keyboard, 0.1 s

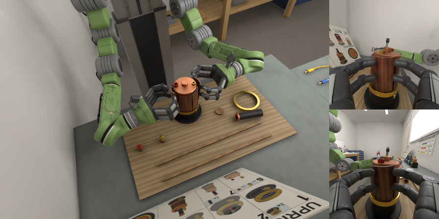R -31 488 400, 88 -8 47, 46 -8 -88, 34, tips 18 -26 130, 18 25 130, -18 25 130, -18 -25 131. L 46 487 429, -88 -8 -47, -46 -8 88, 34, tips 19 26 130, 18 -24 130, -18 -24 130, -18 25 130. Base. Camera 620, -11 81 57, 99 13 0

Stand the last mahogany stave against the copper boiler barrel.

R> d1 f1 s1 i1 x15 L> a1 f1 w1 l1 x4
